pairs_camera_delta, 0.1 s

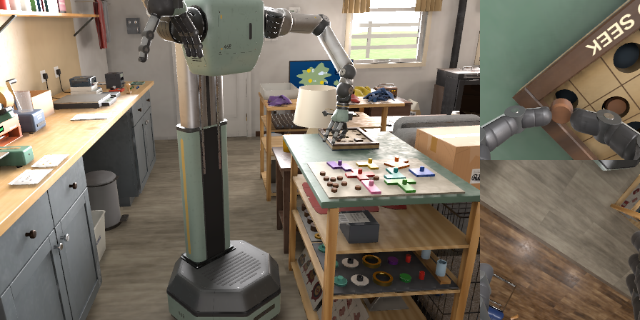R -171 -261 970, 2 94 33, 73 -24 64, 126, tips 0 -75 145, 23 74 147, 0 74 147, -23 74 147. L 465 -95 1879, -7 97 23, 67 -13 73, 15, tips 0 18 129, 23 -91 138, 0 -15 131, -23 -91 138. Base. Camera 1365, -2 -94 -33

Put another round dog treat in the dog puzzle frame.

R: position x=+0 y=+0 z=+0 rotation rx=+0.0 ry=+0.0 rz=-0.1 | L: position x=+2 y=+5 z=+2 grip=-2 thumb thumb_x=+0 thumb_y=-2 thumb_z=-1 index index_x=+0 index_y=-1 index_z=+0 middle middle_x=+0 middle_y=+1 middle_z=+0 ring ring_x=+0 ring_y=-1 ring_z=+0 | base forward=+0 left=+0 turn_left=+0.0
